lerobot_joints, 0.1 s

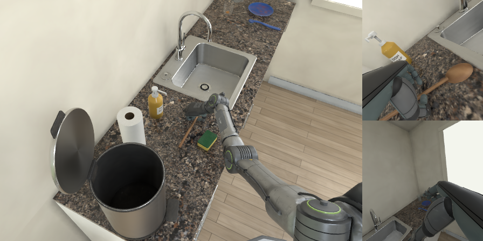R joints 24 90 106 75 -40 70, 673 -514 606, 58 55 -60, 81 -47 35, 114, tips 18 -13 147, 25 124 148, 5 125 149, -15 125 145, -33 123 122. L joints 49 3 41 -25 -68 62, 838 242 14, 0 0 -100, -71 -70 0, 17, tips 20 -32 128, 20 -80 130, 7 -52 88, -12 -48 79, -25 -46 71. Torso joints 930. Camera 40 634 1164, 56 -22 -80, -32 -95 4
{"right_j1.pos": 23.9, "right_j2.pos": 90.0, "right_j3.pos": 105.8, "right_j4.pos": 75.2, "right_j5.pos": -39.7, "right_j6.pos": 70.0, "right_grip.pos": 100, "right_thumb_x.pos": 17.7, "right_thumb_y.pos": -12.7, "right_thumb_z.pos": 147.0, "right_index_x.pos": 25.1, "right_index_y.pos": 124.1, "right_index_z.pos": 148.4, "right_middle_x.pos": 4.7, "right_middle_y.pos": 124.6, "right_middle_z.pos": 149.1, "right_ring_x.pos": -14.9, "right_ring_y.pos": 125.1, "right_ring_z.pos": 144.7, "right_little_x.pos": -33.4, "right_little_y.pos": 123.0, "right_little_z.pos": 122.4, "left_j1.pos": 49.2, "left_j2.pos": 2.6, "left_j3.pos": 40.8, "left_j4.pos": -24.6, "left_j5.pos": -67.8, "left_j6.pos": 62.3, "left_grip.pos": 14, "left_thumb_x.pos": 20.1, "left_thumb_y.pos": -31.6, "left_thumb_z.pos": 128.0, "left_index_x.pos": 20.5, "left_index_y.pos": -80.2, "left_index_z.pos": 129.7, "left_middle_x.pos": 7.3, "left_middle_y.pos": -51.6, "left_middle_z.pos": 88.4, "left_ring_x.pos": -11.6, "left_ring_y.pos": -47.9, "left_ring_z.pos": 78.6, "left_little_x.pos": -25.5, "left_little_y.pos": -46.4, "left_little_z.pos": 70.9, "t1.pos": 930.5}

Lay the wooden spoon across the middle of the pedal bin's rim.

{"right_j1.pos": 23.9, "right_j2.pos": 90.0, "right_j3.pos": 105.8, "right_j4.pos": 75.2, "right_j5.pos": -39.7, "right_j6.pos": 70.0, "right_grip.pos": 100, "right_thumb_x.pos": 17.7, "right_thumb_y.pos": -12.6, "right_thumb_z.pos": 147.0, "right_index_x.pos": 25.1, "right_index_y.pos": 124.1, "right_index_z.pos": 148.4, "right_middle_x.pos": 4.7, "right_middle_y.pos": 124.6, "right_middle_z.pos": 149.1, "right_ring_x.pos": -14.9, "right_ring_y.pos": 125.1, "right_ring_z.pos": 144.7, "right_little_x.pos": -33.4, "right_little_y.pos": 122.9, "right_little_z.pos": 122.4, "left_j1.pos": 49.2, "left_j2.pos": 2.5, "left_j3.pos": 39.7, "left_j4.pos": -25.0, "left_j5.pos": -66.8, "left_j6.pos": 62.9, "left_grip.pos": 14, "left_thumb_x.pos": 20.0, "left_thumb_y.pos": -31.5, "left_thumb_z.pos": 128.0, "left_index_x.pos": 20.4, "left_index_y.pos": -80.3, "left_index_z.pos": 129.8, "left_middle_x.pos": 7.2, "left_middle_y.pos": -51.6, "left_middle_z.pos": 88.4, "left_ring_x.pos": -11.6, "left_ring_y.pos": -47.9, "left_ring_z.pos": 78.8, "left_little_x.pos": -25.3, "left_little_y.pos": -46.5, "left_little_z.pos": 70.9, "t1.pos": 930.5}
